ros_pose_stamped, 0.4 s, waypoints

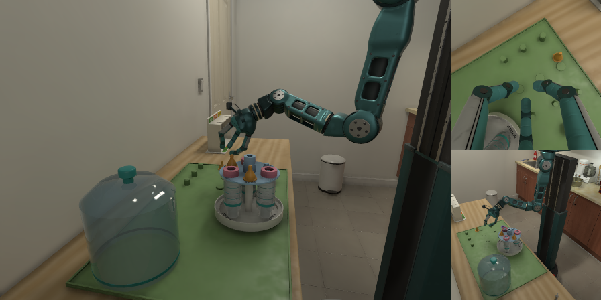R 506 -142 152, 51 -16 -85, -80 -47 -38, 29, tips 0 -23 152, 20 11 153, -20 11 152. Base. Camera 383 749 421, 14 -94 -30, -99 -15 -1
pose: {position: {x: 0.5062, y: -0.1424, z: 0.1523}, orientation: {x: -0.814, y: 0.511, z: -0.268, w: 0.068}}
gripper: {position: 0.0290}
thumb: {thumb_x: 0.0000, thumb_y: -0.0228, thumb_z: 0.1522}
index: {index_x: 0.0198, index_y: 0.0115, index_z: 0.1528}
middle: {middle_x: -0.0197, middle_y: 0.0114, middle_z: 0.1523}
base: {forward: 0.0000, left: 0.0000, turn_left: 0.000}

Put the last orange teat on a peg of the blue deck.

pose: {position: {x: 0.5253, y: -0.2469, z: 0.1054}, orientation: {x: -0.669, y: 0.687, z: -0.243, w: 0.144}}
gripper: {position: 0.0291}
thumb: {thumb_x: 0.0000, thumb_y: -0.0229, thumb_z: 0.1522}
index: {index_x: 0.0197, index_y: 0.0118, index_z: 0.1527}
middle: {middle_x: -0.0199, middle_y: 0.0113, middle_z: 0.1522}
base: {forward: 0.0002, left: 0.0000, turn_left: 0.000}
